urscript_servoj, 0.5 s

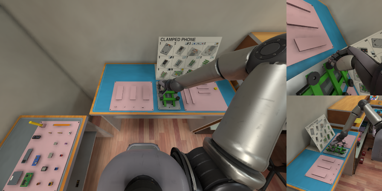R joints 135 24 13 119 15 16 -52, 489 -117 59, 1 0 -100, 93 36 1, 0, tips 24 44 98, 20 51 106, 5 52 106, -8 34 54. Torso joints 830. Base. Head 0 59. Camera 120 2 602, 51 0 -86, 0 -100 0
servoj([2.3513, 0.4125, 0.2192, 2.0741, 0.2634, 0.2862, -0.9106])
rq_move(255)
set_thumb([0.024, 0.044, 0.098])
set_index([0.020, 0.051, 0.106])
set_middle([0.005, 0.052, 0.106])
set_ring([-0.008, 0.034, 0.054])
set_torso([0.830])
set_base([0.000, 0.000, 0.0000])
set_head([0.0017, 1.0292])

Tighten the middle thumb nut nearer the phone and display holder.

servoj([2.3509, 0.4196, 0.2159, 2.0748, 0.2583, 0.2847, -0.9128])
rq_move(163)
set_thumb([0.001, 0.008, 0.105])
set_index([0.020, 0.050, 0.105])
set_middle([0.005, 0.050, 0.105])
set_ring([-0.008, 0.034, 0.056])
set_base([0.000, 0.000, 0.0007])
